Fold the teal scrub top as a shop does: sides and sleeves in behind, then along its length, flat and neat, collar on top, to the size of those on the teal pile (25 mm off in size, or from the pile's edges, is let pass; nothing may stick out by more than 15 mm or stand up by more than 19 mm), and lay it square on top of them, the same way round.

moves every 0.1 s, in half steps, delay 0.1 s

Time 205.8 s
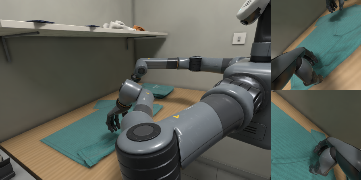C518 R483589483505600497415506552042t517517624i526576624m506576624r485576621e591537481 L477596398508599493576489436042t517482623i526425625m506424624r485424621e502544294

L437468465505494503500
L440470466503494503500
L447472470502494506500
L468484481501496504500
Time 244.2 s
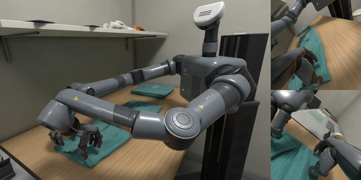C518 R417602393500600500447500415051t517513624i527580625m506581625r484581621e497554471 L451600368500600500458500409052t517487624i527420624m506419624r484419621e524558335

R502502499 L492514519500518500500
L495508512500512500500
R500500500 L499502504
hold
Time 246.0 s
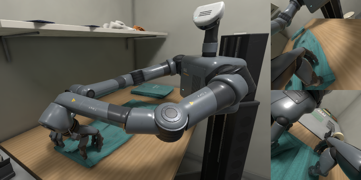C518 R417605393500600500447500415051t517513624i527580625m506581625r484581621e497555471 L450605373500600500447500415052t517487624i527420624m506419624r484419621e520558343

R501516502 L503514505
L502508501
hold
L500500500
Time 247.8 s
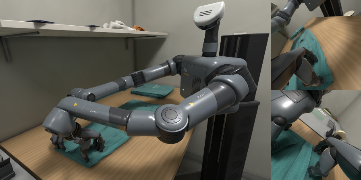C518 R417609394499600500447499415052t517513623i527581625m506581624r484581621e498557471 L451609374500600500447500415052t516488624i527420624m506419624r484419621e521559343

Lt501500500
Rt501500501m500499501
R501508502t500503501i500497500m500498501r500497500 Lt501496500i500502500m500502500r500503500
R501508504t500505501i500495500m500496501r500495500 L502508501t500494500i500505500m500505500r500505500
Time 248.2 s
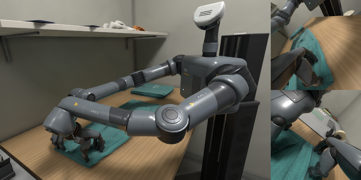C518 R417609393499600500447499415052t517512623i527581625m506581624r484581621e498557471 L451609374499600500447500415052t517488623i527420624m506419624r484419621e521559342

R504508507t500505500m500495500 L503508505
R504510509t500505500i500495500m500495500r500495500 L504508507i500505500m500505500r500505500
R504510509t500504500i500495500m500495500r500495500 L504508507t500495500i500504500m500504500r500505500
R502510508t500504500i500495500m500495500r500495500 L503508505i500504500m500504500r500505500
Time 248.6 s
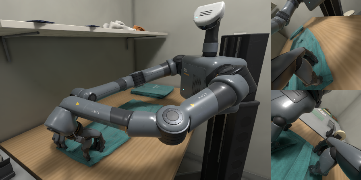C518 R418609394499600499447499415043t516517624i526576625m506577624r485576621e498558473 L452609375499600500447499415044t516485624i526425624m506425624r485425621e521560342

R502510508t501504500i500495500m500495500r500495500 L503508505t501495500i500504500m500504500r500505500
R502510508t501504500i500495500m500495500r500494500 L503508505t501495500i500504500m500504500r500505500
R502510508t501504500i500495500m500495500r500494500 L503508505t501494500i500504501m500504501r500505500
R504510507t500504500i499495500m500495500r501494500 L503508505t501494500i500504501m500504501r500506500
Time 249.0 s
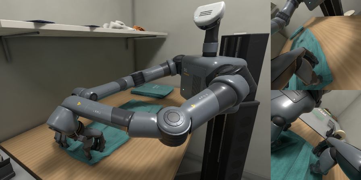C518 R418609396499600500447499415033t517522624i526571625m506571624r485569621e497558475 L452609376499600500447499415037t516484624i526430624m506430624r485431621e522561341

R504510507t500504500i499494500m500495500r501494500 L502508506t501494500i500504500m500504500r500506500
R502510508t500504500i499494500m500495500r501494500 L502510506t500494500i499506500m500505500r500506500
R502510506t500504500i499494500m500495500r501494500 Lt500493500i499506500m500505500r501506500
R502510506t500504500i499493499m500495500r501494500 L503508503t500493500i499505500m500505500r501506500
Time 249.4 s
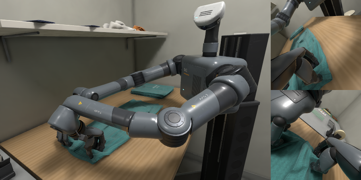C518 R419609397499600499447499415022t516527624i525566625m506565624r486561621e497559477 L453609378499600500447499415028t516480624i525436625m506435625r486438621e522561341

R502510506t500504500i499493499m500495500r501494500 Lt501492500i499507500m500505500r501506500
Rt501505500i499493500m500495500r501494500 L501510502t501492500i499507500m500505500r501506500
R501508504t500505500m500495500r501494499 L501508504t501491499i499507499m500505500r501506500
R501508504t500505500i499494500m500495500r501494499 Lt501493499i499508499m500505500r501506499
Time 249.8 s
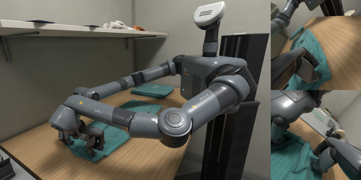C518 R419609397499600499447499415013t516530624i525560625m506560625r487554622e497559478 L453609378499600500447499415017t516475624i524442626m506441625r487446621e522561341

R499510504t500506500i499492499m500495500r501494500 L501508502t500497499i499507499m500505500r501506499
R499510504t501507500i499491499m500494500 Li499507499m500506500
Rt501503499i499491498m500494499 Li499507498m500506499
Ri500497499m500493499 Lm500506499
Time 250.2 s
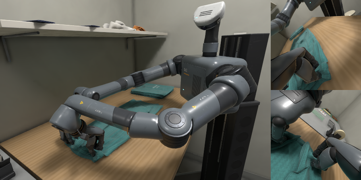C518 R420609398499600499447499415007t516532625i524555626m506556626r487548622e497559479 L454609379499600500447500415012t516475624i524447625m506446625r487452621e523562341

Rm500493499 Lt501489498i500506498m500503498
Ri500499499m500493499 Lt503473492i499514494m500506496
Rt501512497i499493498m500498498 Lt505459483i498522489m500510494
Rt503527491i499484494m500495496 Lt506457480i498524487m500511494
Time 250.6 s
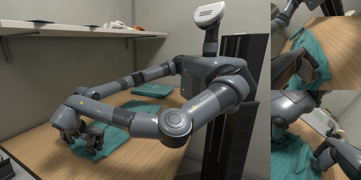C518 R420609398499600500447499415006t517530624i524554625m506551626r487547621e497559479 L454609379499600500447500415005t515471623i524450625m506449624r487452621e523562341

Rt505540482i498477489m500491493 Lm500512494
Rt506543478i498475487m500488493 Li498525487
Ri498475487 Lt507459480m500513493
Li498526486m500514493
Rt507542478i498475487m500487493
Ri498474487m500486493 Lt507458480
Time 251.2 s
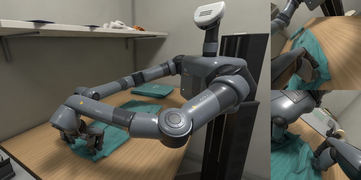C518 R420609398499600500447499415002t516534624i524552625m506553625r487548622e497559479 L454609379499600500447500415003t515469623i524450625m506449625r487451621e523562341

R499508502t507542478
R499506502 L499506498
Rt507543478 L499504498t507458479m500515492
R499504502
L499502498
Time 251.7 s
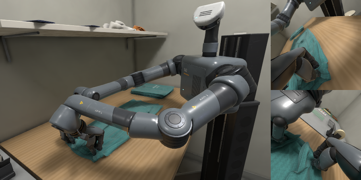C518 R420609398500600500447499415002t516534624i524552625m506553625r487548622e497559479 L454609379500600500447500415003t515469623i524450625m506449625r487451621e523562340

R499502502
R498502501i498474486m500485492 L500502500
R498500501t507543477 L500500500
hold
hold
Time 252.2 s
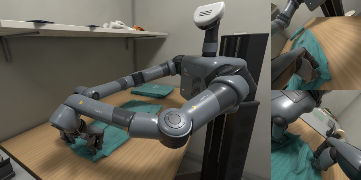C518 R420609398500600500447500415002t516534624i524551625m506553625r487548622e497559479 L454608379500600500447500415003t515469623i524450625m506449625r487451621e523561340

hold
R501494504 L502494501
R504484509 L504484507
R507476511 L507476511
R507472513 L507472513
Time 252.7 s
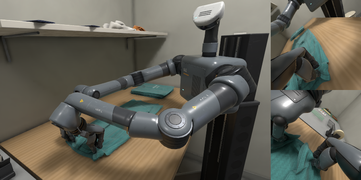C518 R420606399500600500447500415002t516534624i524551625m506553625r487548622e497559481 L454606380500600500447500415003t515469623i524450625m506449625r487451621e523561340

R507470513 L507470513
R507470513e498486523 L507470513
R507474511e497484519 L507474513
R507480511 L506478509
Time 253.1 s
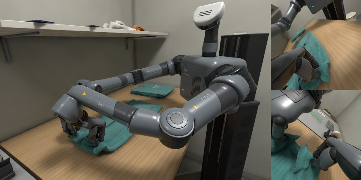C518 R422600402499600500447500415002t516534624i524551625m506553625r487548622e497557486 L456600382500600500447500415003t515469623i524450625m506449625r487451621e523560338

R505488505 L503488505
hold
hold
L500500500
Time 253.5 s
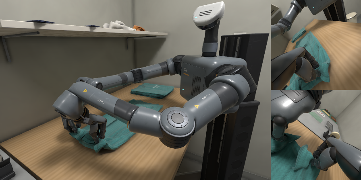C518 R422598403500600500447500415002t516534624i524551625m506553625r487548622e497555488 L456598383500600500447500415003t515469623i524450625m506449625r487451621e523559338

hold
hold
hold
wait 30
R504488509 L506488509
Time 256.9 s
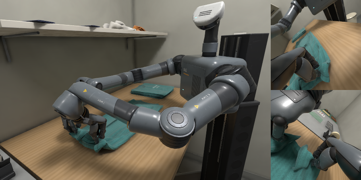C518 R422598403500600500447500415002t516534624i524551625m506553625r487548622e497555488 L456598383500600500447500415003t515469623i524450625m506449625r487451621e523559338

R511476518 L511476518
R517470525 L514468523
R517470527 L517468525
R515468527 L517470527
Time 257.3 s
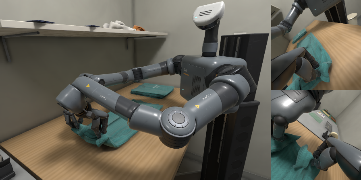C518 R425593407499600500447500415002t516534624i524551625m506553625r487548622e497554492 L459593387500600500447500415003t515469623i524450625m506450625r487451621e524559337

R518470528m500485492 L518470528
R518470530 L518468530e499490496
R519468532 L519466532e499488496
R521466534 L521466534
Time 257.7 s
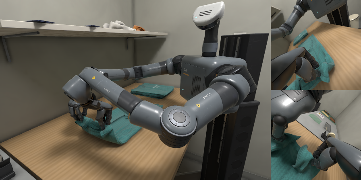C518 R429587413499600500447499415002t516534624i524551625m506553625r487548622e498553500 L463586393500600500447500415003t515469623i524450625m506450625r487451621e524558337

R524468535 L522468536
R524470537 L522470536
R523470540 L524470537
R523468541 L527468540
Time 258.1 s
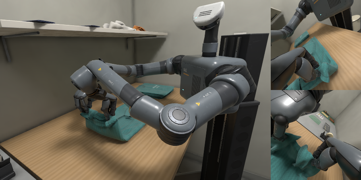C518 R434580421499600500447499415002t516534624i524551625m506553625r487548622e501551509 L467580401500600500447500415003t515469623i524450625m506449625r487451621e523556337

R528468542 L528468542
R528468542 L528468542
R528470544 L530470544
R529476546e523482541 L532476545
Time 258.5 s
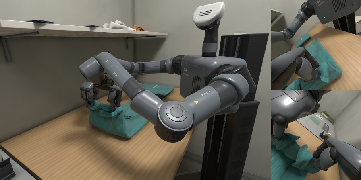C518 R439573430499600500447499415002t516534624i524551625m506553625r487548622e505549518 L473573410500600500447500415003t515469623i524450625m506449625r487451621e522555338

R531480546e529478546 L532480545
R531484548e530488542 L531486548
R532490550e534490543 L531490548
R532494550 L532494550
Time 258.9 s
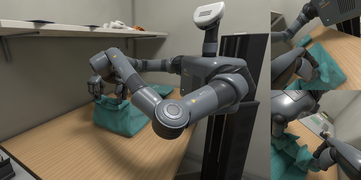C518 R446569440499600500447499415002t516534624i524551625m506553625r487548622e511546528 L480569420499600500447500415003t515469623i524450625m506449625r487451621e520555341

R532494550 L533496549
R532494552 L533494549
R534494551 L534494551
R534496551 L534496551
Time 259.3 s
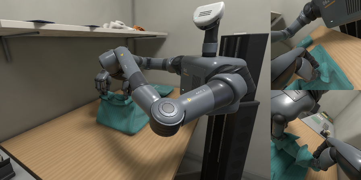C518 R453568451499600500447499415002t516534624i524551625m506553625r487548622e520543537 L488568431500600500447500415003t515469623i524450625m506450625r487451621e518555345

R532498552 L533498549
R532498550 L533496549e490490519
R531498548 L533498547e491492521
R531498548 L532498545
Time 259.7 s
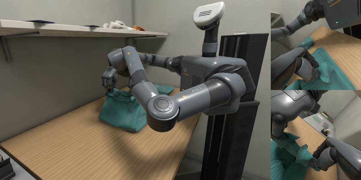C518 R460567462499600500447499415002t516534624i524551625m506553625r487548622e532537546 L495567442500600500447500415003t515469623i524450625m506450625r487451621e516554350

R531500548 L531500546
R529502546 L530502544
R528506542 L530506542
R527508540501500498500 L527508540
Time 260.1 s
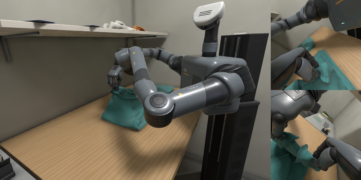C518 R467568472499600500447499415002t516534624i524551625m506553625r487548622e545526550 L501568452500600500447500415003t515469623i524450625m506450625r487451621e514554355

R527510539 L527510539
R527514539 L526512537
R526514537 L526514535
R524514535 L524514535
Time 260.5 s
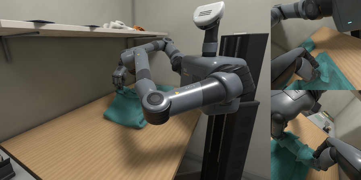C518 R472570480500600500447500415002t516534624i524551625m506553625r487548622e557510548 L507570460500600500447500415003t515469623i524450625m506450625r487451621e513554361

R521514534 L523516533
R521516532 L521516532
R518514528 L519514526
R511506518499500498500 L512508515
